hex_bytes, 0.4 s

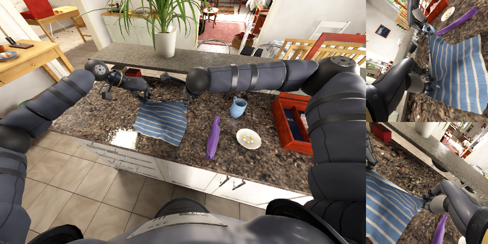R 15 392 424, -15 99 3, 14 -1 99, 0, tips 16 38 126, 24 51 126, 7 49 126, -10 43 56, -22 42 51. L -186 407 465, 7 97 23, -97 12 -22, 0, tips 13 -35 125, 23 -46 124, 8 -51 126, -10 -43 56, -22 -42 51. Base. Head -6 52. Camera 547, 0 79 62, 100 0 0

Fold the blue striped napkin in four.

800800800800800800FFF800800800800800800800800800800800800800800800800800800800800800FFF800800800800800800800800800800800800800800800800800800800800
